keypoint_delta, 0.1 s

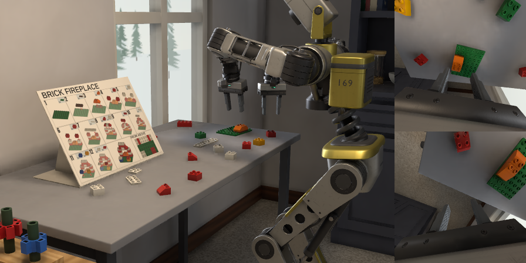R 313 401 2163, 0 100 0, -99 0 -14, 50. L 154 369 2070, 14 97 19, -80 0 60, 50. Base. Camera 479, 0 22 98, 100 0 0

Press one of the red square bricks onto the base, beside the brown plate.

R493493451500500500500500500 L477460471500500498500500499 B500500500
